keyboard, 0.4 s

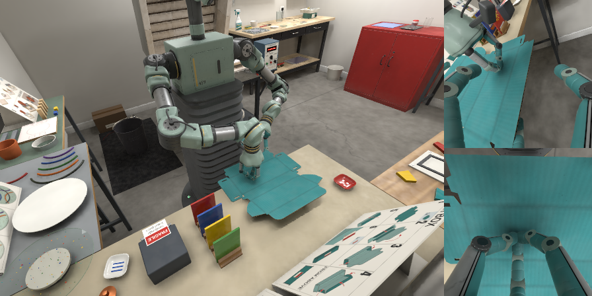R 79 674 632, 0 100 -1, 100 0 0, 0, tips 0 -7 144, 6 2 144, -4 2 144. L 105 645 780, -46 41 -79, -84 7 53, 120, tips 0 68 147, 59 -34 147, -60 -33 146. Base. Camera 1549, -4 63 78, 100 7 0

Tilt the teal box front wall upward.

R> z37 index -1 0 1 L> d5 r28 s9 i3 e4 l5 x1 middle 1 -1 1
